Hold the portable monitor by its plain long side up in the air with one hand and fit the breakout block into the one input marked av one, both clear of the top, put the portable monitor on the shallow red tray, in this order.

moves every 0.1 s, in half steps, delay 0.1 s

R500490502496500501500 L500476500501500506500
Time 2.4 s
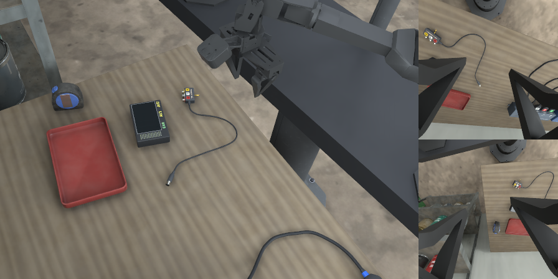C553 R484633472500600501562501421066 L525663405501600499561499421066

R496508491496504499500 L487490498507506507500
R488534472495508497500 L471512496518516509500
R478564449493516493500 L447530492531528514500
R468590429490522490500 L428546488541534520500
R461600416486526489500 L416550486547536530500
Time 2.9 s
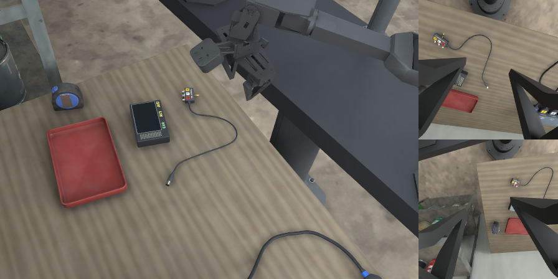C553 R482641466503600497557496418066 L519667405497599513550513414066

R456604411484530489500 L410548487550534537500
R455602407482532489500 L406544488547528542500
R454596403480532490500 L403542484544522546500
R454594401480534490500 L403542483538516550500
R454596401481534487500 L400542481535508552500
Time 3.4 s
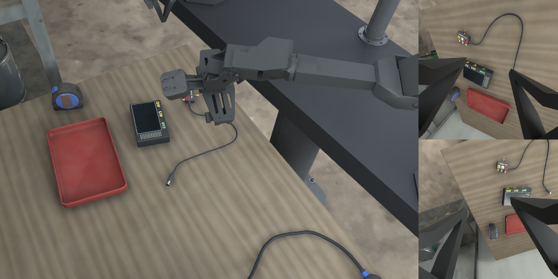C553 R474661449508599485538483409066 L502677403477587544521549415066

R454596399481536487500 L400540481529500555500
R454598399480538490500 L398540481523494557500
R454598399480540490500 L396532482515488556500
R454596399482540491500 L393526484509482557500
R455586405482538491500 L400520487504478552500
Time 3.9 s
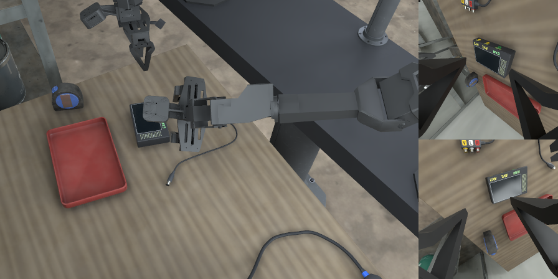C553 R467680432511596474515472405066 L484685400451568555502564423066

R461574416484534493500 L409514485501476545500
R469550437487524496500 L433502491498480533500
L456490496
R487502476
R491490484494504501500
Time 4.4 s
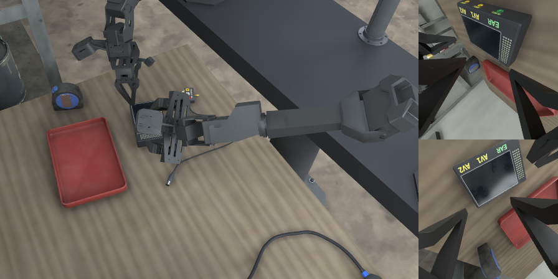C553 R461694421509594467497467406066 L472692398432555548497563422066

hold
hold
R487496488496506499500 L487478494505494507500
R479512488495514495500 L478484482509486506500
R479528486495516495500 L476498480511484506500
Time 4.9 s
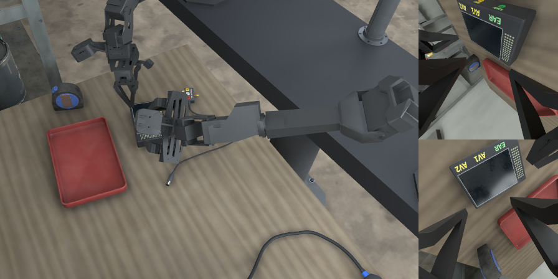C553 R461696420510594466494467406066 L470691397430554547498564424066

R484534483 L480514490507488505500
R496528478496506499500 L483514505
R503516475 L486502521501500504500
R508500470496500501500 L492486542501504506500
R514484467492498502500 L498472564503508505500
